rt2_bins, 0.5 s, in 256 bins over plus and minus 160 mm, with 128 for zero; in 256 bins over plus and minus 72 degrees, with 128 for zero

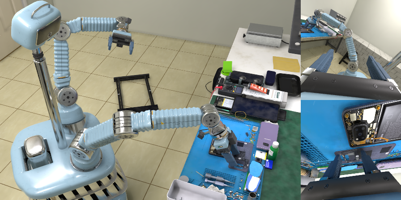R 571 -625 21, 38 -36 -85, 68 73 0, 55. L 354 52 220, -38 -92 -8, -89 34 29, 94. Camera -70 -1319 1040, 30 72 -63, 91 -40 -3

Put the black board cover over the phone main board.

0 128 128 126 128 128 128 107 128 128 128 128 128 128 0
